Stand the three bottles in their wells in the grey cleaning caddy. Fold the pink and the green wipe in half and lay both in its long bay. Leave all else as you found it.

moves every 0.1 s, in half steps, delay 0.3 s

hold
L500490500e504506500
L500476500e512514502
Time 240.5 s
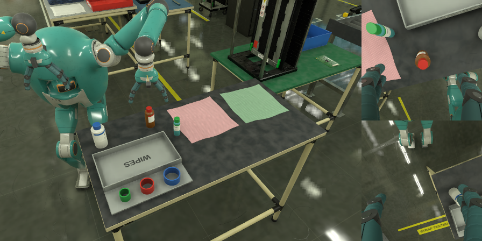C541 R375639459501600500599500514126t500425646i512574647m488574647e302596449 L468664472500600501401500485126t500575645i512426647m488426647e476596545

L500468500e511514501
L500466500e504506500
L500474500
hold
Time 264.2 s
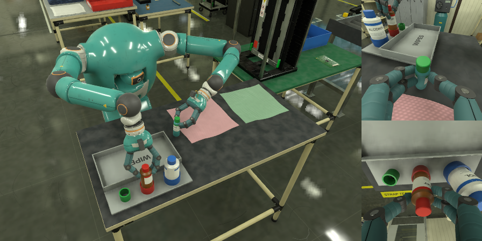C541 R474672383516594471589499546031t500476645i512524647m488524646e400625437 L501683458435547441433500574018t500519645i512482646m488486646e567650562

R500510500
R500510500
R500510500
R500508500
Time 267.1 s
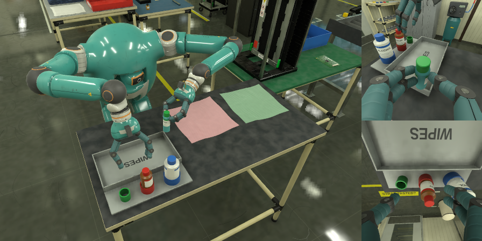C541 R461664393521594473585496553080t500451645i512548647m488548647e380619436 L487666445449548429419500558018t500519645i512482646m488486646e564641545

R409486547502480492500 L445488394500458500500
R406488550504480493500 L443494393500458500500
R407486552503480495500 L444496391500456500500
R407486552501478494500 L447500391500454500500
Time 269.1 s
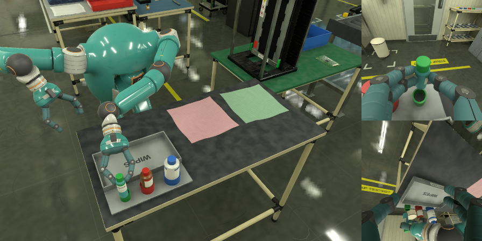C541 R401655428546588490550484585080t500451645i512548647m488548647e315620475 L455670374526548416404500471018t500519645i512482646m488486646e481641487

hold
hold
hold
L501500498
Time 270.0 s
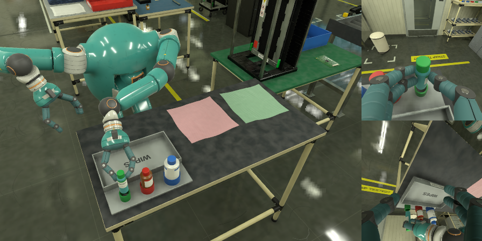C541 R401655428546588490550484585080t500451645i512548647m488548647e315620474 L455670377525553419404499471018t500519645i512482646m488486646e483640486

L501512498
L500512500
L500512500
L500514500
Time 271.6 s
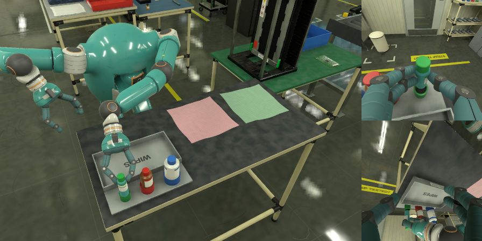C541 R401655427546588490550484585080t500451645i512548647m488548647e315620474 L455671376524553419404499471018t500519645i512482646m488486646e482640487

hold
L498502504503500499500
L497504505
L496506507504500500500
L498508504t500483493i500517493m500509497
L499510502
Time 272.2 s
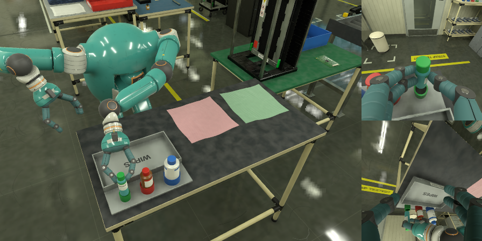C541 R401655427546588490550484585080t500451645i512548647m488548647e315620474 L455671377525554419404500471018t500519645i512482646m488486646e482640487

L499512502
L500510500
L500510500
L500512500
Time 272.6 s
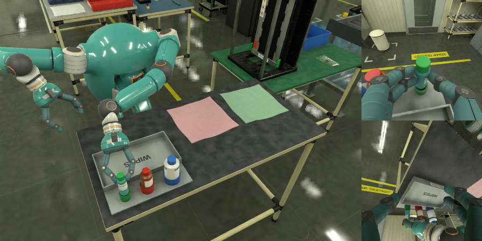C541 R401655427546588490550484585080t500451645i512548647m488548647e315620474 L455673378525555420404500471018t500518645i512482646m488486646e482641486

L500512500
L500510500
L500512500
L500512500
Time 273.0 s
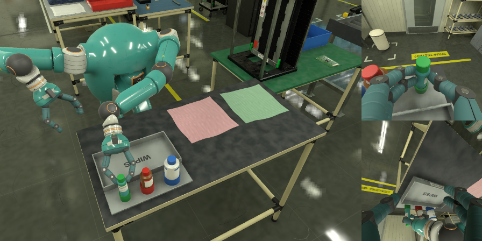C541 R401655428546588490550484585080t500451645i512548647m488548647e315620474 L455676378525555420404500471018t500518645i512482646m488486646e482642486

L500512500
L500512500
L500512500
L500510500
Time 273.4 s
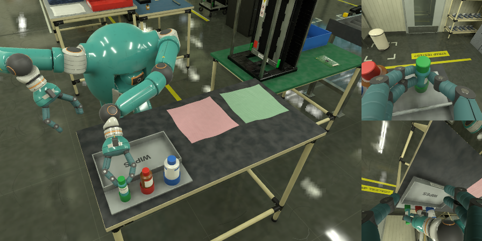C541 R401655427546588490550484585080t500451645i512548647m488548647e315620474 L455678378525555420404500471018t500518645i512482646m488486646e482643486

L500506500
hold
hold
Lt500487495i500513495m500507498
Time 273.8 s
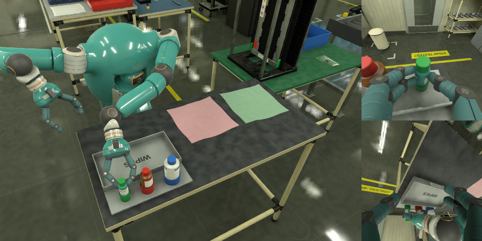C541 R401655427546588490550484585080t500451645i512548647m488548647e315620474 L455680378525555420404500471018t500519645i512482646m488486646e482644486

Lt500496498i500505498m500502499
Lt500501500i500499500m500499500
Lt500502500i500498500m500498500
Lt500503500i500497500m500496500
Lt500504500i500496500m500495500
hold
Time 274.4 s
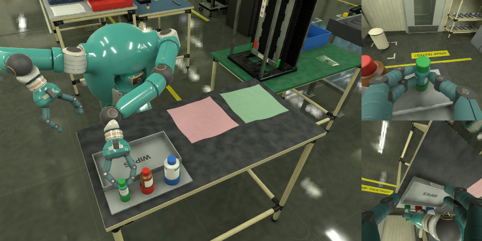C541 R401655427546588490550484585080t500451645i512548647m488548647e315620474 L455681378525555420404500471020t500520645i512480647m488485646e482644486

Li500499500m500494500
L500502500
hold
hold
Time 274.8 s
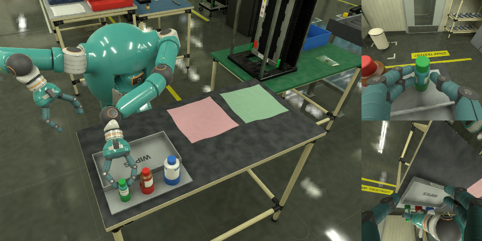C541 R401655428546588490550484585080t500451645i512548647m488548647e315620474 L455680378525555420404500471028t500524645i512476647m488481646e482644487

hold
L494488515t500509500i500492500m500491500
L491478534t500517500i500483500m500483500
L499470549t500523500i500477500m500477500
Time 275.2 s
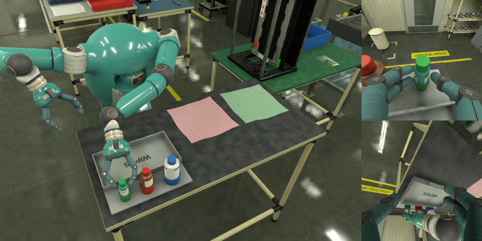C541 R401655427546588490550484585080t500451645i512548647m488548647e315620474 L455681378525555420404500471031t500524645i512477647m488477646e482644486

R504500502 L509474559501496503500
R515504506499496502500 L522482557502486508500
R530508511498492504500 L534492552508476515500
R552514521498486508500 L551498561509468521500
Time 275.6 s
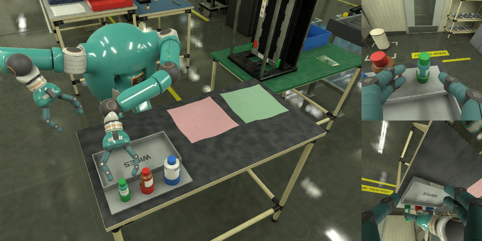C541 R401655428546588490550483585080t500451645i512548647m488548647e315620474 L455675387525555420405500470072t500545646i512456647m488456647e493641487

R573518529497480510500 L570498578510464523500
R589522538496474512500 L580498588511462526500
R596524542496472512500 L585498592511460526500i500499500
R598524541496474512500 L585498592513458527500
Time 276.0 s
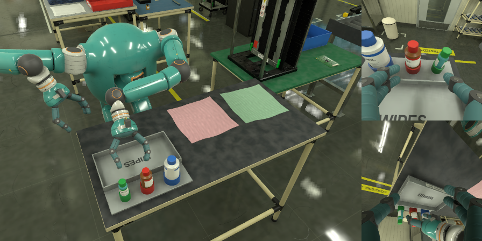C541 R412658432542590493542487590080t500451645i512548647m488548647e321620466 L466674401533563430414489450079t500549645i512453647m488453646e505639489

R598526541495474513500e603498425 L585498592513458527500
R599526543495472513500e612496433 L585500592513460527500e579482544
R599524543496472512500e619498443 L586502593512460524500e582460555
R598524541496474512500e622502454 L585502592512458524500e577454564
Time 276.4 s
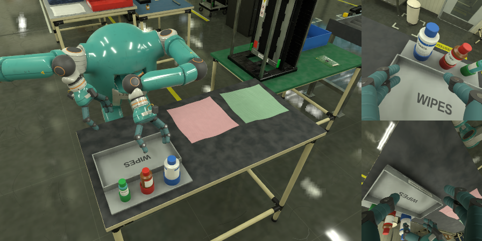C541 R433663440534594499524493597080t500451645i512548647m488548647e340620448 L484674421537576446436479426079t500549645i512452647m488453646e523641495

R597526540496474512500e630502465 L585506592513458527500e579456569
R597526543496472512500e630504476 L586508591513458527500e574472578
R597524543495472513500e631504488 L586508591513460527500e571492583
R599526543495472513500e633502500 L585512592513460527500
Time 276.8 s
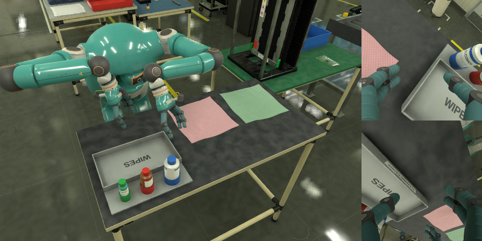C541 R454669449525597502504497600080t500451645i512548647m488548647e366620438 L502675441536586464464477409079t500549645i512452647m488453646e540632509

R600526542496472512500 L585514592513460527500
R597526543496474512500 L586514591511460526500
R597526543496474512500 L587516591511460526500
R596524542496474512500e619506545 L586516591511460526500
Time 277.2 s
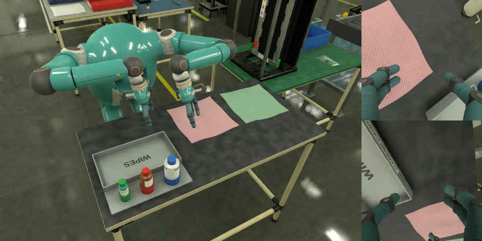C541 R475674458514599503483499599080t500451645i512548647m488548647e395621437 L521677461526595481497481402079t500549645i512452647m488453646e555632527

R588522540496474512500 L582516589512460524500
R571520533495476509500 L571512576511466522500
R555520525496480507500 L557512559509472518500
R543526516497488505500 L541518542506480514500
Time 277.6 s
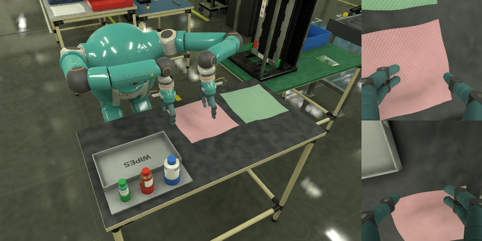C541 R495679466504600503464499593080t500451645i512548647m488548647e421623446 L539681481511599495529492405079t500549645i512452647m488453646e564632551

R534536513499494502500 L529528531504486509500
R520540509500498500500 L517536520
R510534503 L509538509502498501500
R502520501 L504526502
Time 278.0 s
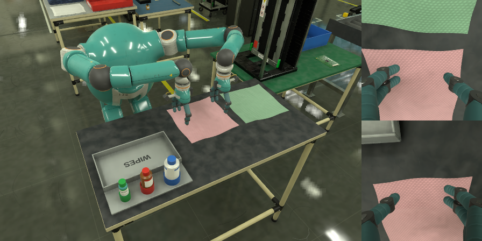C541 R505685470499600501455498589080t500451645i512548647m488548647e433628453 L548685491500600501545501411079t500549645i512452647m488453646e566632564

hold
hold
hold
R500502500 L498500504
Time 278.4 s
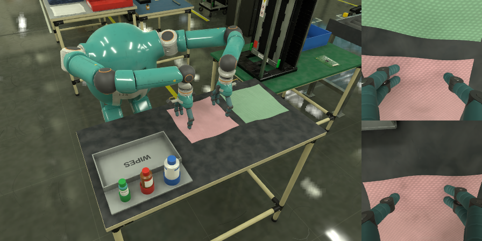C541 R506690471499600501455499589080t500451645i512548647m488548647e434630453 L550690493499600502546502411079t500549645i512452647m488453646e566633565

R501504503 L494504511
R501506503 L493508514498502499500
R500508504 L493508514
R499512502 L496510512
R499514502 L499512506
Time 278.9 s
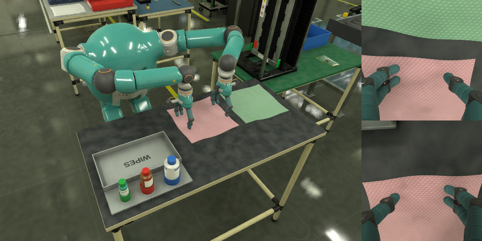C541 R507691471499600501455499589080t500451645i512548647m488548647e434631453 L549691494500600501546501411079t500549645i512452647m488453646e566633567

R500512500 L499512502
R500510500 L500510500
R500508500 L500508500
R500508500 L500508500
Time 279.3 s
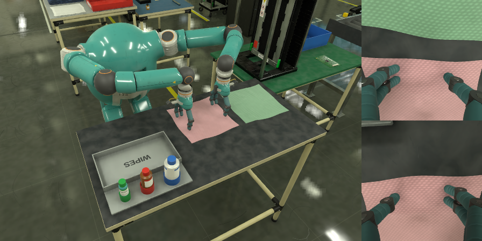C541 R506693471499600501455499589080t500451645i512548647m488548647e435632453 L548693496500600501545501411079t500549645i512452647m488453646e566633568

R500508500 L500508500
R500508500 L500506500
L500504500
hold
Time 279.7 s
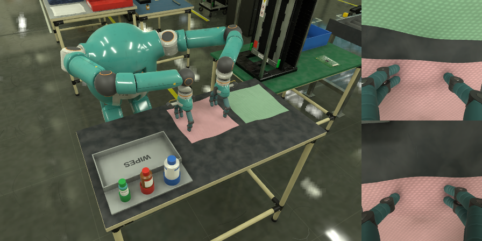C541 R506694471500600501455499589080t500451645i512548647m488548647e434633453 L548695496500600501545501411079t500549645i512452647m488453646e566633568

hold
R501508498t500507500i500495500m500495500 L501504498t500495500i500505500m500505500
R502506496 L502504496
R503506495t500506500 L504504493500500500500m500505500
R503506495i500495500m500495500 L505504491t500497500i500505500m500505500
R503504495i500495500m500495500 L505504491500500500500t500496500i500505500m500505500
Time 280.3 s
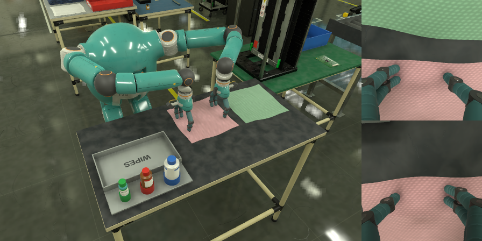C541 R507694471500600501455499589078t500452645i512547647m488547647e435633453 L548695496500600501545501411075t500546645i512453646m488454646e566633568

R504506493t500498500i500495500m500495500 L504504493t500496500i500505500m500505500
R504506493i500495500m500495500 L504504493t500495500i500505500m500505500
R505504491i500495500m500495500 L504504493t500495500i500505500m500505500
R505506491i500495500m500495500 L505504491t500495500i500505500m500505500
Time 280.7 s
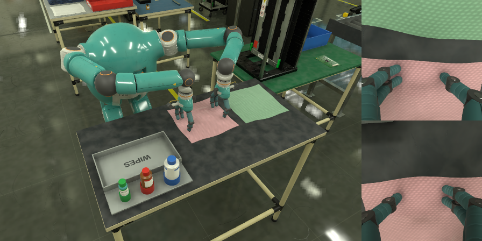C541 R507694470500600501455499589071t500456645i512544647m488544647e435633453 L549695495500600502545502411067t500540645i512456646m488457646e566634566

R505506491i500495500m500495500 L505504491t500495500i500505500m500505500
R505504491i500495500 L504504493502500501500t500496500i500505500m500505500
R506506489i500495500m500495500 L504506493t500496500i500505500m500505500
R506506489i500495500m500495500 L504506493t500496500i500505500m500505500
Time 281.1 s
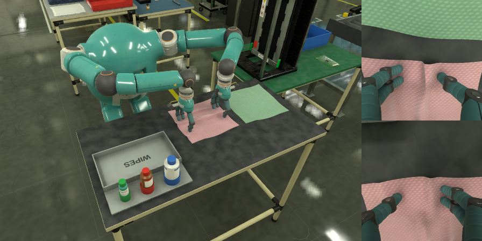C541 R508694469500600501455499589069t500455645i512541647m488541647e435633454 L549695493500600502545502411059t500535645i512459646m488460646e566635565

R504504488 L503506495t500496500i500505500m500505500
R504504488i500495500m500495500 L504506493t500496501i500505500
R503506490i500495500m500495500 L504506493t500496501i500505500m500505500
R503506490i500495500m500495500 L504506493t500496501i500505500m500505500
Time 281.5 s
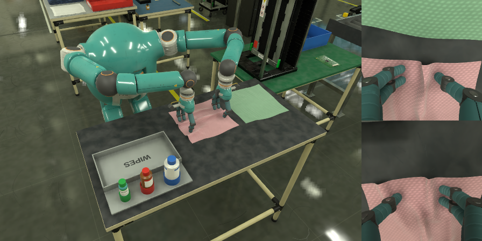C541 R508694468500600501455498589066t500455645i512538647m488538647e436634454 L550695492499600502545502411050t500530645i512463646m488464646e566635564

R504506488i500495500m500495500 L504506493t500496500i500505500m500505500
R506504489502500501500i500495500m500495500 L506506494t500496500i500505500m500505500
R506504489i500495500m500495500 L505506496t500496500i500505500m500505500
R503506490i500495500m500495500 L504504493502500501500t500496500i500505500m500505500
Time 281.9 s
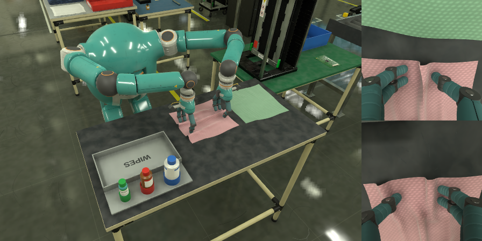C541 R509694467500600502455498589065t500454645i512536647m488536647e436634454 L551695491499600502545502411039t500524645i512468647m488468647e566636563

R503506490i500495500m500495500 L504506493t500496500i500505500m500505500
R503506490i500495500m500495500 L504506493502500501500t500496501i500505500m500505500
R503506490501502503500i500495500m500494500 L504506493t500496501i500505500m500505500
R506506489i500494500m500494500 L504506493502500501500t500496501i500505500m500505500
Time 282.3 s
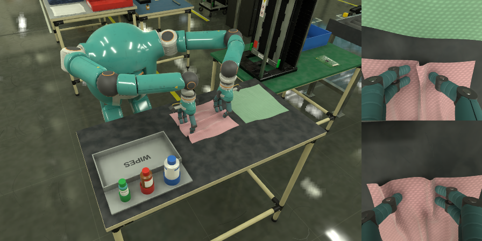C541 R510694465500600502455498589058t500456645i512531647m488530647e436634455 L551695489499600503545503411030t500520645i512472647m488472647e566636561

R504506488502500501500i500494500m500494500 L503506495504500502500t500496500i500505500m500505500
R504506488504500502500i500494500m500494500 L503506495t500496500i500505500m500505500
R504504488i500494500m500494500 L503506495504500502500t500496500i500505500m500505500
R503506490i500494500m500494500 L503506495t500496501i500505500m500505500
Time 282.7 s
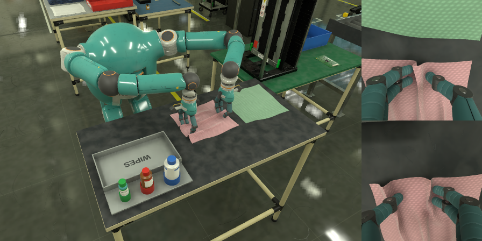C541 R510694464499600503455497589051t500457645i512526647m488525647e437635455 L552695488499600503545504411019t500514645i512478647m488477647e566637560

R503506490i500494500m500494500 L503506495t500496501i500505500m500505500
R503506490i500494500m500494500 L502506496t500496501i500505500m500505500
Ri500494500m500494500 L501506498t500495500i500505500m500505500
Ri500494500m500494500 Lt500495500i500505500m500505500
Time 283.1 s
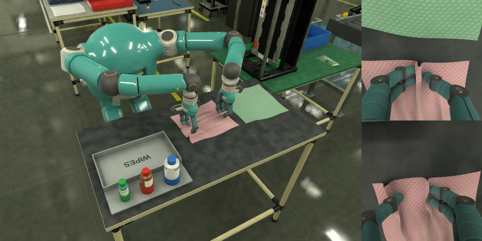C541 R511694463498600504455496589043t500458645i512519647m488518647e438635456 L552695487498600504545505411008t500509645i512484647m488483647e566637558

Ri500494500m500493500 Lt500494500i500505500m500506500
Ri500494499m500493499 L501506503i500506500m500506500
R501504494i500494500m500497499 Li500506500m500506500
Ri500494500 Lt500497498i500507499m500506499
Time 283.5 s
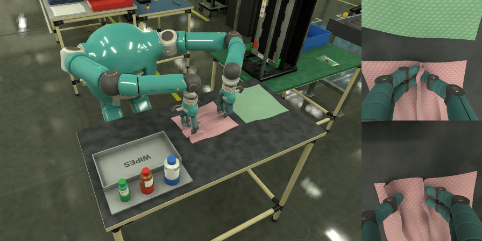C541 R511694463498600504455496589039t500457645i512513647m488514648e438635456 L553695486498600504545504411000t500506646i512489647m488489647e566637558

R500506496i500495500 L501506503i500508499m500507499
Ri500494500 Li500508499m500507499
Ri500493499 Lt500497499i500508499m500507499
Rt500506501i500495498m500496499 Lt500491496i500507497m500506497
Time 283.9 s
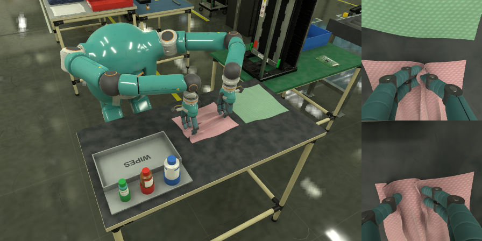C541 R511694463498600504455496589037t500455645i512507647m488510647e438635456 L553695486498600504545505411000t500506647i512492648m488493648e566637558

R500506496t500517499i500489494m500490496 Lt500482491i500513493m500512493
Rt500526496i500484490m500484492 Lt500474485i500519489m500519490
Rt500527494i500484491m500484492 Lt500473484i500520489m500520489
Rt500521495i500487495m500486495 Li500520489
R500502500t500513496m500489497
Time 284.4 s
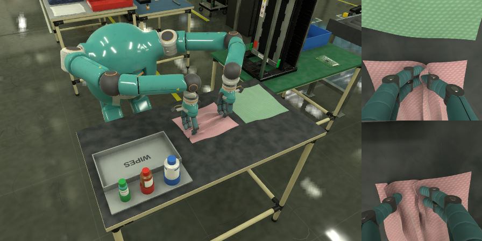C541 R512694462498600503455496589025t500460645i512499644m488505645e438635456 L553695486498600505545505411000t500506646i512495648m488494647e566637558

R500502500t500512497m500490498
R500504500t500513496m500491497
R500506500t500514496
Rt500515495m500492496
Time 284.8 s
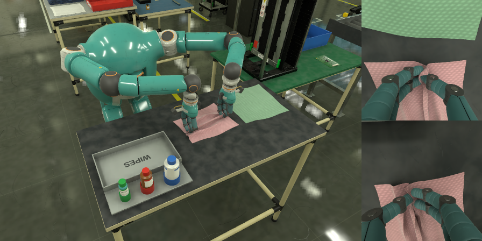C541 R511695462498600504455496589000t500477642i512490641m488492641e438635456 L553695486498600504545505411000t500506646i512495647m488494647e566637558

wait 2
R500492500t500514495i500495497 L499490502t500475486i500519490m500519490
R500476500t500512496i500496498m500494497 L499474502t500477487i500518491m500518491
R499460497t500511496i500497498m500495497 L502460501t500478488i500517492m500517492
R499454497t500509497i500497499m500496498 L502456501t500479489i500516492m500516492
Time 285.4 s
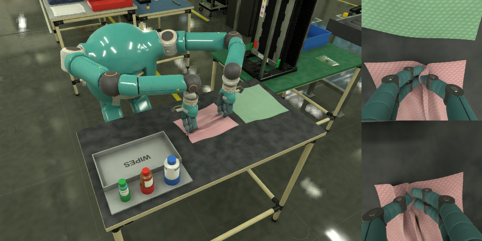C541 R511694462498600504455496589000t500477643i512490641m488492642e438635456 L553695486498600505545505411000t500506646i512495647m488494647e566637558

R500458500 L500458500m500516493
R500468500t500508498i500498499 L500466500t500480490i500515493m500515493
R500480500 L500480500
Rm500497499 Lt500481490
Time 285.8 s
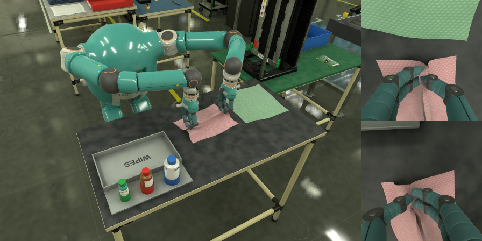C541 R511686462498600504455496589000t500477643i512491642m488492642e438631457 L553686487498600505545505411000t500506646i512495647m488494647e566634557

R500500500 Li500514493m500515493
Rm500497498
hold
hold
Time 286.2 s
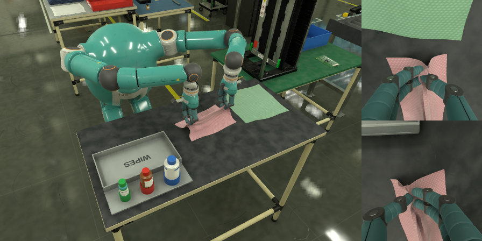C541 R511683462498600504455496589000t500478644i512491642m488492643e438630457 L553683487498600505545505411000t500506646i512495648m488494647e565634557

hold
R497480505495500497500t500507498 L497480505495500497500
R493456512488500493500 L493456512488500493500
R490426519481500490500e477440497 L490430519479500489500
R484412521475500487500 L486416522475500487500
R475406509472500485500 L476410512473500488500
R464414492473500486500 L464416492473500488500
